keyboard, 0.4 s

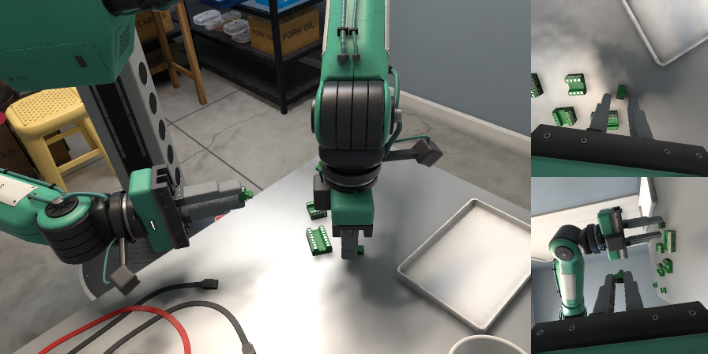R -85 358 393, 98 0 17, 0 100 1, 14. L 64 450 376, 0 100 1, -10 1 -100, 25. Camera 473, -8 64 76, 99 12 0

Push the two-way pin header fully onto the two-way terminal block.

R> x14 L> f9
